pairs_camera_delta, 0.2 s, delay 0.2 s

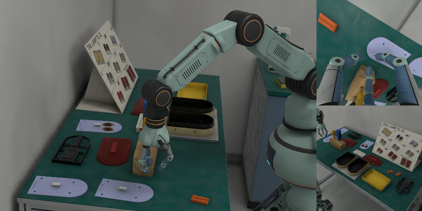R -19 194 1464, -6 91 41, -99 -11 12, 35, tips 0 -26 147, 22 13 146, -22 13 147. Base. Camera 871, 6 -91 -40

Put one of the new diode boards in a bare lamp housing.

position x=-83 y=+18 z=+12 rotation rx=-0.2 ry=-0.1 rz=+0.3 grip=+1 thumb thumb_x=+0 thumb_y=+0 thumb_z=+0 index index_x=+0 index_y=+0 index_z=+0 middle middle_x=-1 middle_y=+1 middle_z=+0 | base forward=+0 left=+0 turn_left=+0.0
